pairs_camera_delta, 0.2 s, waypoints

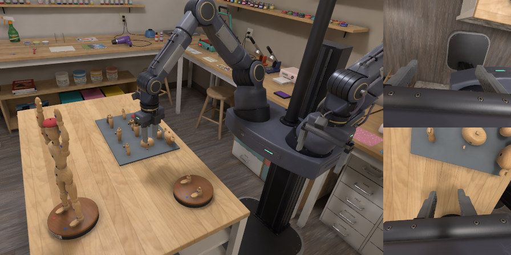R -162 38 1014, -7 85 52, 64 -36 68, 39. L 368 86 760, -7 85 52, -60 -45 66, 110. Base. Camera 707, 7 -85 -52

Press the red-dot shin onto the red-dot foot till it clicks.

R: position x=-76 y=-41 z=+56 rotation rx=-0.7 ry=+7.9 rz=+5.2 | L: position x=+0 y=+0 z=+0 rotation rx=-0.1 ry=+0.0 rz=+0.0 | base forward=+0 left=+0 turn_left=+0.0
